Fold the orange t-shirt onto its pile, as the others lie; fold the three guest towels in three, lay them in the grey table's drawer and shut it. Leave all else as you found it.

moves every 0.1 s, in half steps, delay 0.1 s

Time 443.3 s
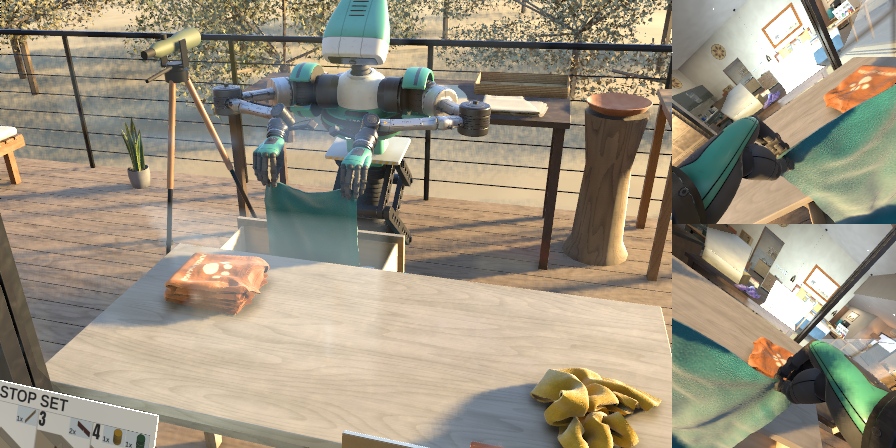C526 R449678679494594466471466411000t515543624i522553626m503547625r488547622l473549610e404644784 L502680662484594469528535589000t515462626i521448626m506448627r487453622l473451609e600648720

hold
hold
hold
hold
R501504504 L502504506502500499500
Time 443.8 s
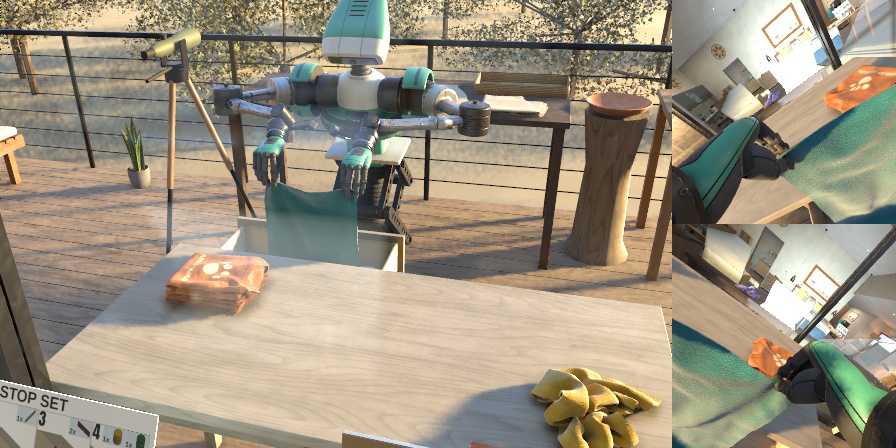C526 R449678679494594466471466411000t515543624i522553626m503547625r488547622l473549610e404644784 L502680662484594469528535589000t515462626i521448626m506448627r487453622l473451609e600648720

R503508509502500499500 L503508509
R505514515 L505514513502500499500
R507518519504500499500 L508518518504500499500
R508524525506500498500 L510524524506500498500
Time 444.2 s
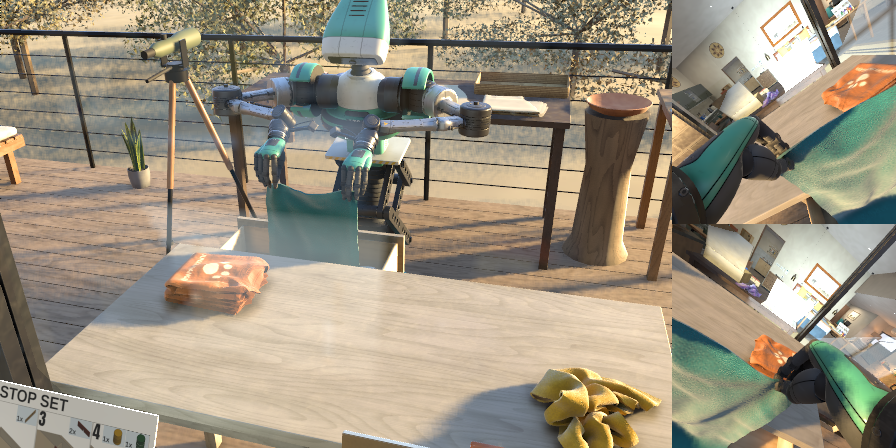C526 R450680682495594467471467410000t515543624i522553626m503547625r488547622l473549610e404645785 L503682664485594470529533590000t515462626i521448626m506448627r487453622l473451609e601648720

R512530528506500498500e494502508 L512528528508500497500e513500506
R510534530508500497500 L511532532508500497500
R511534532508500497500 L514532533508500497500
R512534534508500497500 L514534533508500497500
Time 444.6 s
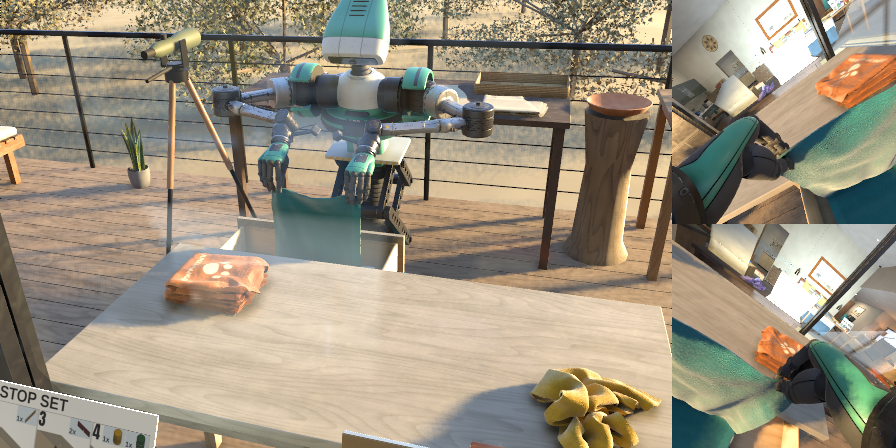C526 R452687688496596472470472409000t515543624i522553626m503547625r488547622l473549610e402646787 L505689671486596475529528591000t515462626i521448626m506448627r487453622l473451609e603649721

R511534532508500497500 L513534531508502497500
R511534532508500497500 L514536533508500497500
R511536532508500497500 L514534533508500497500
R514534533508500497500 L512534534509500497500
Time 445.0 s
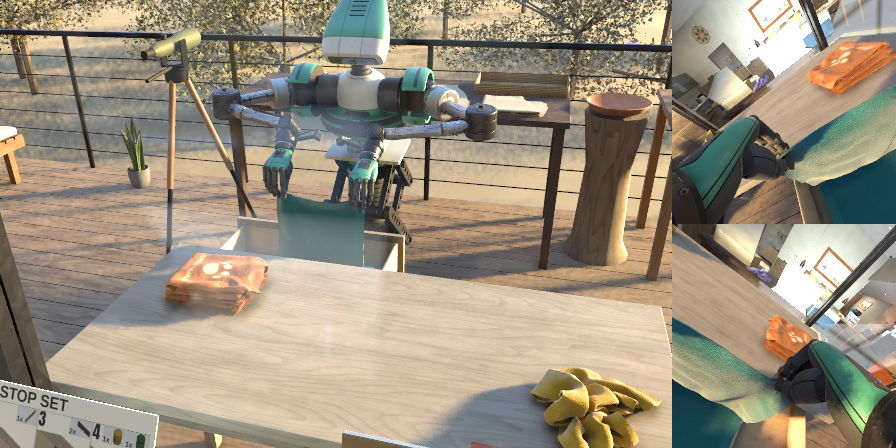C526 R455694695498597477470477407000t515543624i522553626m503547625r488547622l473549610e401648789 L508696678488597480530523593000t515462626i521448626m506448627r487453622l473451609e606652723

R514534533508500497500 L513534531509500497500
R511534532508500497500e496504508 L513534531508500497500
R511534532508498497500 L514534533508500497500
R511534532508498497500 L512534534508500497500
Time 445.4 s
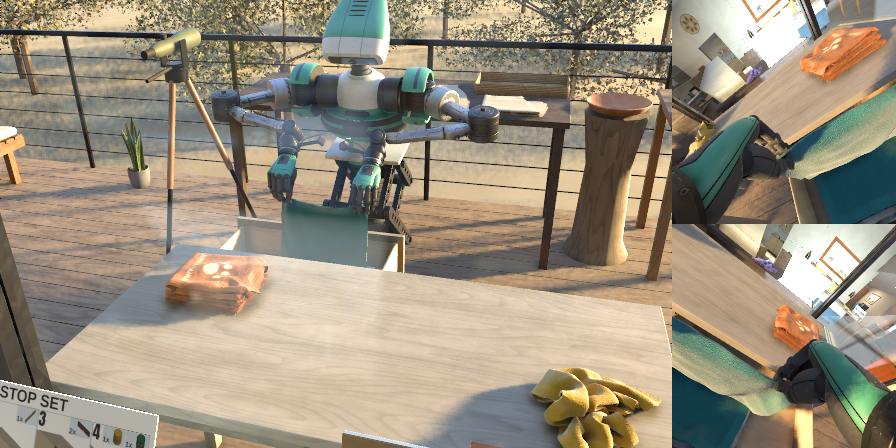C526 R457702702500598482469483406000t515543624i522553626m503547625r488547622l473549610e400651790 L511704685490598486530517594000t515462626i521448626m506448627r487453622l473451609e609654724

R511536532508500497500 L513534531507500495500e508502504
R511536532508500497500 L513534531508500497500
R511534532508500497500 L513532531508500497500
R510532530508500499500 L511532532508500497500
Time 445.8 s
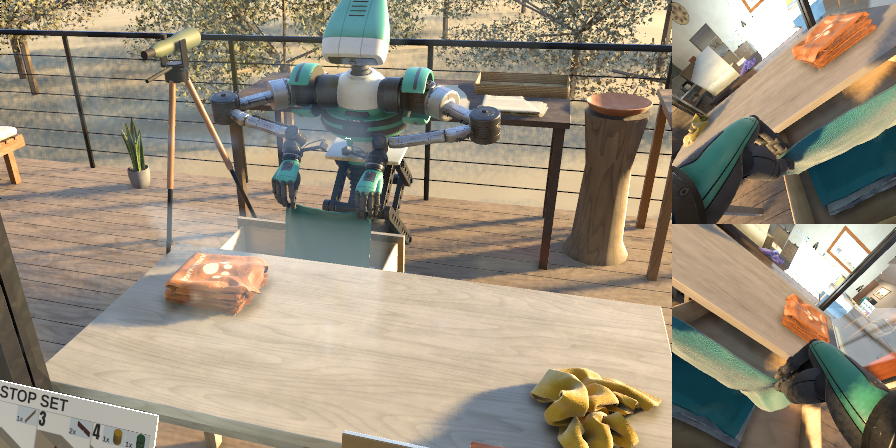C526 R460711710502599488469489405000t515543624i522553627m503547625r488547622l473549610e400654792 L514713693492599492531510595000t515462626i521448626m506448627r487453622l473451609e611656726

R512530528506500500500 L512530530508500497500
R511526526506500498500 L511526526506500498500
R508524523506500498500 L510522522504500499500
R507518519504500499500 L506518517504500499500
